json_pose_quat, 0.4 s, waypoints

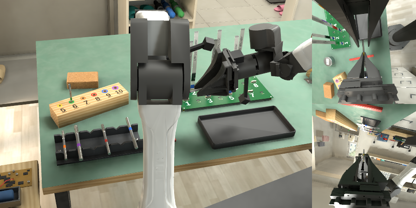R 431 -3 154, 27 94 -21, -96 24 -13, 25. L 439 33 159, 4 -42 -91, -96 23 -15, 3. Camera -244 478 721, 71 -37 -60, -43 -90 5
{"right": {"position": [0.431, -0.003, 0.154], "rotation": [0.525, -0.510, 0.589, 0.343], "gripper": 0.025}, "left": {"position": [0.439, 0.033, 0.159], "rotation": [0.116, 0.594, -0.774, 0.183], "gripper": 0.003}}

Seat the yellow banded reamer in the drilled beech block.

{"right": {"position": [0.426, -0.022, 0.162], "rotation": [0.530, -0.507, 0.587, 0.343]}, "left": {"position": [0.459, 0.069, 0.152], "rotation": [0.091, 0.553, -0.799, 0.219], "gripper": 0.000}}
